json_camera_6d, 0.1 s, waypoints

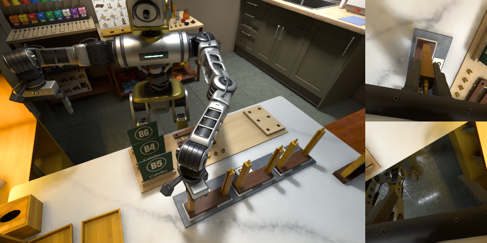R -489 -36 720, 1 71 71, -99 12 -10, 110. L 27 231 610, 1 70 71, -41 -64 64, 20. Base. Camera 1512, -1 -71 -71
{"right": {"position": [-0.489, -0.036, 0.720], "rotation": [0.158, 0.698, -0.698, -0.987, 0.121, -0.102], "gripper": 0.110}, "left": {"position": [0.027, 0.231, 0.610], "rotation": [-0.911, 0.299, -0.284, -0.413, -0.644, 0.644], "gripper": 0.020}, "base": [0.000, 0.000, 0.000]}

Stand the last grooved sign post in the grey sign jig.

{"right": {"position": [-0.488, -0.035, 0.719], "rotation": [0.158, 0.699, -0.698, -0.987, 0.121, -0.102], "gripper": 0.110}, "left": {"position": [0.027, 0.232, 0.612], "rotation": [-0.910, 0.297, -0.288, -0.414, -0.639, 0.648], "gripper": 0.046}, "base": [0.000, 0.000, 0.000]}
